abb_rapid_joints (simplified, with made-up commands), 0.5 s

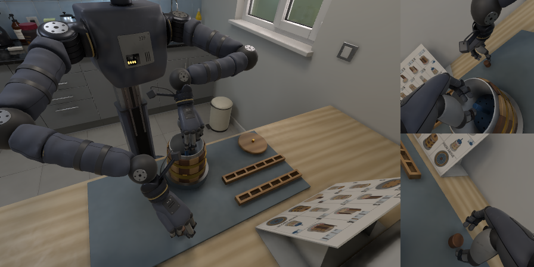R joints 71 39 -93 84 48 -46 49, 637 -169 949, 0 0 -100, 97 24 0, 46, tips 16 17 125, 23 77 126, 6 77 126, -10 40 66, -21 39 60. L joints 78 24 -93 120 38 -82 84, 460 -16 1054, 4 -3 -100, -96 28 -4, 21, tips 15 -29 124, 23 -65 126, 6 -64 125, -10 -40 64, -21 -39 58. Torso joints 821. Base. Camera 843 -290 1530, -56 49 -67, 63 78 5
T_ROB_R: MoveAbsJ [71.3,38.6,-93.1,84.3,48.4,-46.0,49.1], v10, fine, tool0;
T_ROB_R: g_MoveTo 45.8;
T_ROB_R: Set_thumb [15.5,16.5,124.6];
T_ROB_R: Set_index [23.3,77.2,125.7];
T_ROB_R: Set_middle [6.1,77.5,125.5];
T_ROB_R: Set_ring [-10.0,40.2,66.5];
T_ROB_R: Set_little [-21.5,39.4,60.0];
T_ROB_L: MoveAbsJ [78.3,24.4,-93.4,120.3,37.5,-81.8,84.1], v10, fine, tool0;
T_ROB_L: g_MoveTo 20.6;
T_ROB_L: Set_thumb [15.4,-29.0,124.1];
T_ROB_L: Set_index [23.5,-64.8,125.7];
T_ROB_L: Set_middle [6.0,-64.3,125.0];
T_ROB_L: Set_ring [-9.7,-40.4,64.2];
T_ROB_L: Set_little [-21.2,-39.2,57.9];
Set_torso [821.2];
Set_base [0.0,0.0,0.0];

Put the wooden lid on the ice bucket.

T_ROB_R: MoveAbsJ [71.3,38.5,-93.1,84.5,48.2,-46.1,49.3], v10, fine, tool0;
T_ROB_R: g_MoveTo 45.5;
T_ROB_R: Set_thumb [15.5,16.7,124.6];
T_ROB_R: Set_index [23.3,77.0,125.6];
T_ROB_R: Set_middle [6.1,77.4,125.6];
T_ROB_R: Set_ring [-10.1,40.4,66.2];
T_ROB_R: Set_little [-21.2,39.5,60.1];
T_ROB_L: MoveAbsJ [81.9,33.6,-90.0,125.2,43.7,-80.3,79.0], v150, fine, tool0;
T_ROB_L: g_MoveTo 22.7;
T_ROB_L: Set_thumb [15.5,-28.6,124.1];
T_ROB_L: Set_index [23.5,-65.8,124.7];
T_ROB_L: Set_middle [6.0,-64.7,125.0];
T_ROB_L: Set_ring [-9.7,-40.4,65.8];
T_ROB_L: Set_little [-21.3,-39.1,59.5];
